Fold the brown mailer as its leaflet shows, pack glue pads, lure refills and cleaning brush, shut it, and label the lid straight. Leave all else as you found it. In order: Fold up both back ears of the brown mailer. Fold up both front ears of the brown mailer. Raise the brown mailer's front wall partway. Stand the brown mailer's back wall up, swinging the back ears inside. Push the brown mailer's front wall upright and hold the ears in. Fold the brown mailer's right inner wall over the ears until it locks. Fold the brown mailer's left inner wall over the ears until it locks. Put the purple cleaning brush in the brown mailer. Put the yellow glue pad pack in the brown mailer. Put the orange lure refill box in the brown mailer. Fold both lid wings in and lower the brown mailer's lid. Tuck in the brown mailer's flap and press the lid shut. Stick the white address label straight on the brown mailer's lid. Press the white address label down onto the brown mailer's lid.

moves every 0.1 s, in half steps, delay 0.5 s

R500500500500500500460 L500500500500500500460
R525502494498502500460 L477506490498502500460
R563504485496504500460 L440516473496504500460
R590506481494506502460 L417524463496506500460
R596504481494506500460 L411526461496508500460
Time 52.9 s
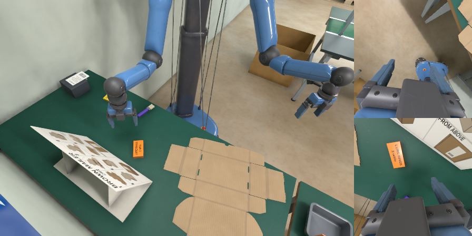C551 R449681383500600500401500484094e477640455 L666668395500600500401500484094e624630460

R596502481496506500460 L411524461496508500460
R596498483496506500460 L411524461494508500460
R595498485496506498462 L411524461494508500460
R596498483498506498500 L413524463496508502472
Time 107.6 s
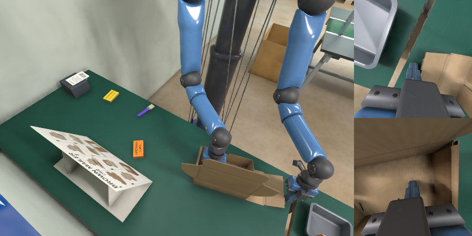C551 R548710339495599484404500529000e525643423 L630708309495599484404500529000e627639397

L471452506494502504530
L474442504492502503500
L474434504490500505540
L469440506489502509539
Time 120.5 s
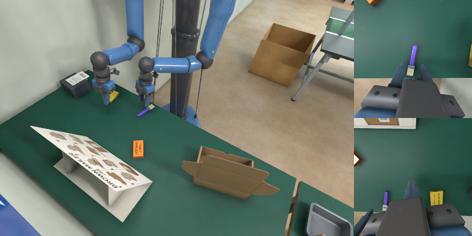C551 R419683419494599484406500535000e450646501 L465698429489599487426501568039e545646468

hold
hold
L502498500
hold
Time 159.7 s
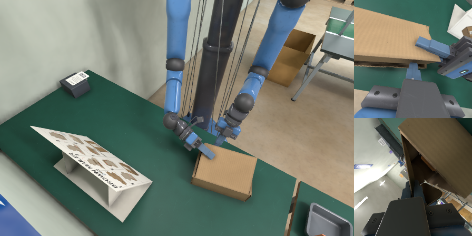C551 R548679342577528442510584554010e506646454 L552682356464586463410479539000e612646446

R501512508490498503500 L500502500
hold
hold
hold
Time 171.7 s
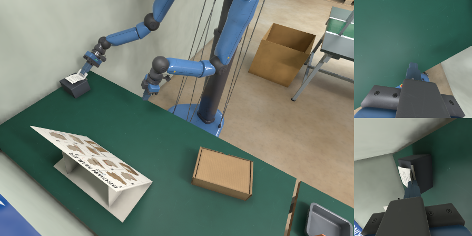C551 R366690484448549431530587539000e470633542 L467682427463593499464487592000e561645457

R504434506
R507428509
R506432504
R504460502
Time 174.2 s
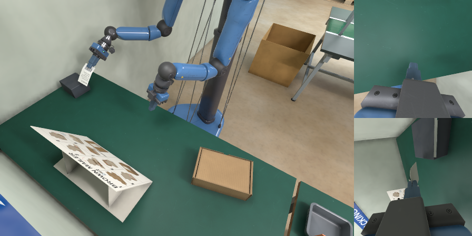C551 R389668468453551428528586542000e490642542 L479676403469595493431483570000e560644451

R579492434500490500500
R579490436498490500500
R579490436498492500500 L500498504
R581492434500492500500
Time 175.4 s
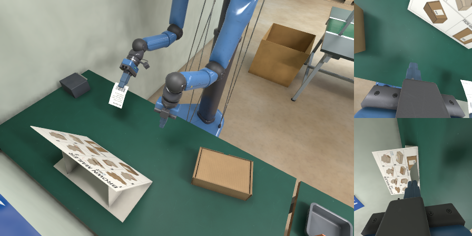C551 R442662424466550420520586546000e506644537 L493669375478597489407483531000e554641438

R573490439500492500500
R545494463
R515498489
hold
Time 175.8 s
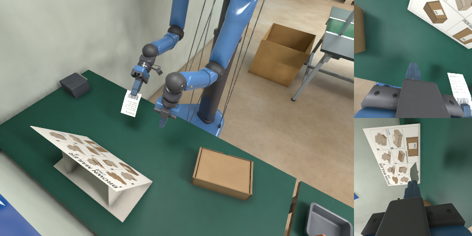C551 R460660410471550418517587547000e507643531 L493669375478597489407483531000e554641438

hold
hold
hold
R500502500
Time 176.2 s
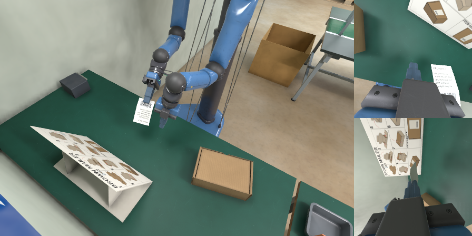C551 R474659398475550417514587548000e508641523 L493670375478597489407483531000e554641438

hold
hold
hold
B500501500
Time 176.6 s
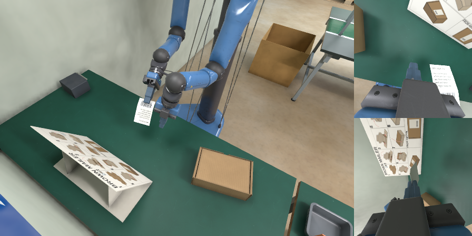C551 R474659398475550417514587548000e508641523 L492670375478597489407483531000e554641438

B498505500
B496510500
B494515500
B492520500
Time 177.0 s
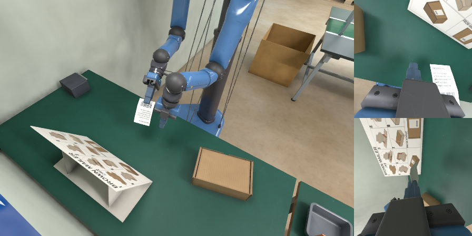C551 R474659398475550417514587548000e508641523 L493670375478597489407483531000e554641438

B489525500
B487529500
B486532500
B485535500
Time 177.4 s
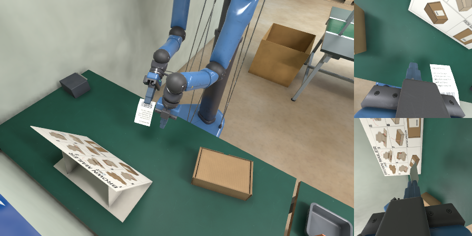C551 R476659397476550417515587548000e510641522 L494670374478597489407483531000e556641437

B484538500
B482541501
B481543501
B481544500
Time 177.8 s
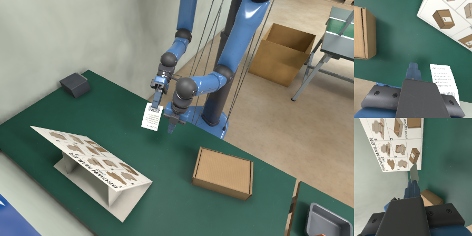C551 R487659389475550417514587548000e523641513 L505670366478597489407483531000e568641428

B481545500
B480546500
B480546500
B481545500
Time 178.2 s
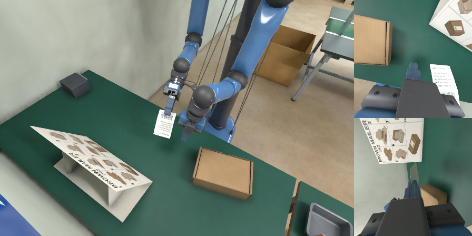C551 R500659380476550417514587548000e535641505 L519670357478597489407483531000e580641420

B482543500
B482541500
B483539500
B485536501
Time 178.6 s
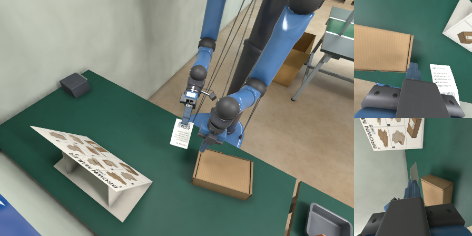C551 R519659368476550417514587548000e553641493 L537670345478597489407483531000e598641408

B486532501
B488528500
B489525500
B491520500
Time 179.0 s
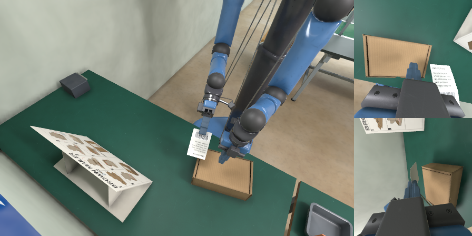C551 R536659356475550417514587548000e570641481 L555670333478597489407482531000e616641397

B493515500
B496510500
B498506500
hold
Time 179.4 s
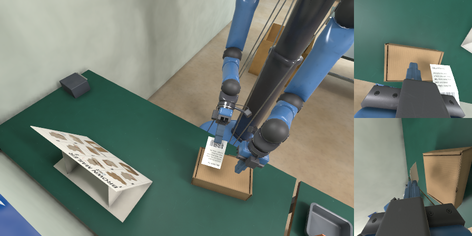C551 R550659347476550417514587548000e583641473 L568670324478597489407482531000e629641388

hold
hold
hold
hold
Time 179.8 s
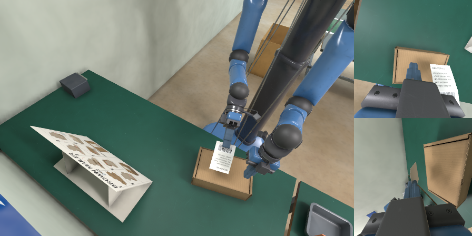C551 R557659342475550417514587548000e590641468 L575670319478597489407482531000e636641383

hold
R504530500
R508558501
R510570503
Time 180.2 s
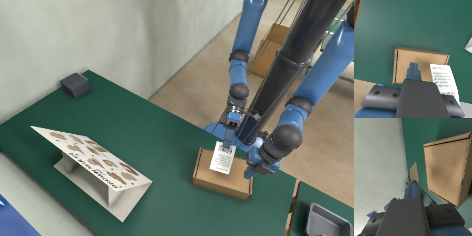C551 R556659342476550417514587548000e590641468 L574670319478597489406483531000e636641383

R508564503
R506546502
R504526502 L496502502
R504522506 L477512508
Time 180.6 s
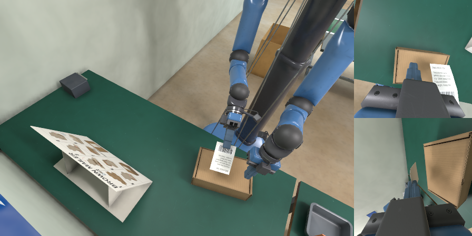C551 R557664342476550417514586548000e590641469 L575670319478597489406483531000e636641383

R503526510 L455522517
R501530512 L444528520
R501532512 L444532520
R501534508 L448534518
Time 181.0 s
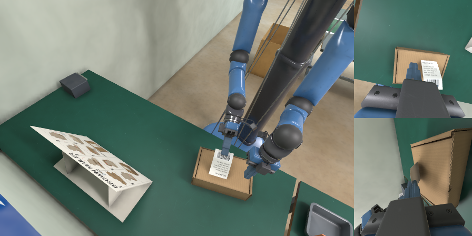C551 R559675343476550417514587548000e591642469 L575670319478597489406483531000e636641383

R504532506 L453538516
R504524504 L461546513
R502518502 L471550510
L483542507
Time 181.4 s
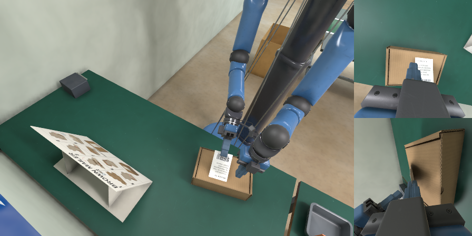C551 R559680344476550417514587548000e591642471 L566674322478597489406483531000e633640383

L496530502
L502524500
L502522500
L500514500
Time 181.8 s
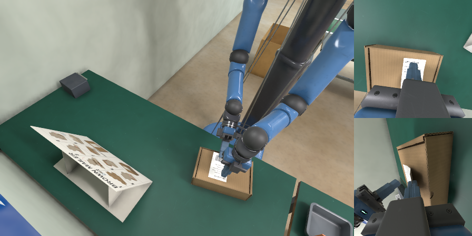C551 R559687346476550417514587548000e591642471 L556683325479597489406483531000e629639383

L500514500
hold
hold
R500498500502500500512
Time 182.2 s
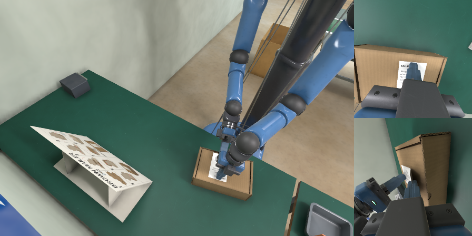C551 R560688346476550417514587548000e591642471 L554691326478597489406483531000e628639384

R500494500
hold
R502500506
R509498535
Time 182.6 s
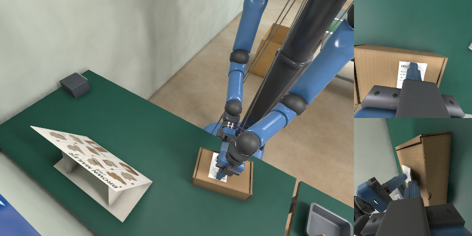C551 R560688346475550417514587548000e591642471 L554691326478597488407482531000e628639384

R513494561 L500510500
R495496566 L500496500
R469494558 L502482504
R456494555 L508482527
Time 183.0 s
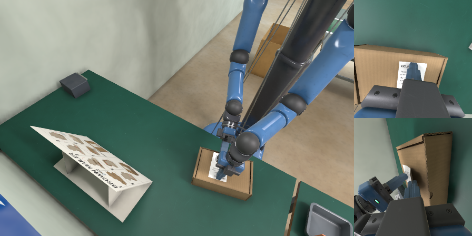C551 R560687346475550417514586548012e592642471 L554691326478597489407482531000e628639384

R455494557 L516494549
R459494557 L513516539
R464494553 L505526512
R475496532 L500504498
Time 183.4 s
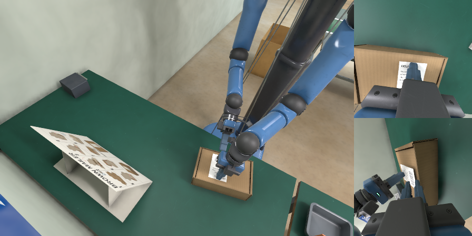C551 R561686357475550417514586548012e594645482 L554691326478597489407483531000e628639384

R489500507500500500500 L500482500
L506482523
L514496547
L511516539
